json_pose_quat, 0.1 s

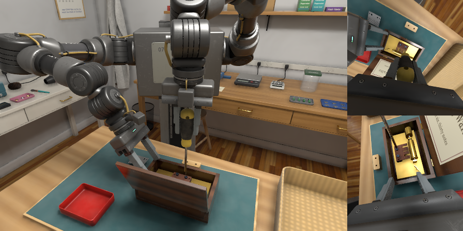R 525 -85 82, 21 54 -82, 93 -36 0, 59. L 556 17 217, 0 0 -100, 16 99 0, 33. Camera 1002 -7 488, -88 -2 -47, -1 100 -1
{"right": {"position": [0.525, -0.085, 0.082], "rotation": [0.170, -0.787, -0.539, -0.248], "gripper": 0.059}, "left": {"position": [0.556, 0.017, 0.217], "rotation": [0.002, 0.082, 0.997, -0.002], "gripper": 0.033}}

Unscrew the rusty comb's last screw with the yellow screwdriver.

{"right": {"position": [0.525, -0.085, 0.077], "rotation": [0.169, -0.787, -0.540, -0.246], "gripper": 0.060}, "left": {"position": [0.558, 0.017, 0.215], "rotation": [0.001, 0.317, 0.949, -0.002], "gripper": 0.000}}
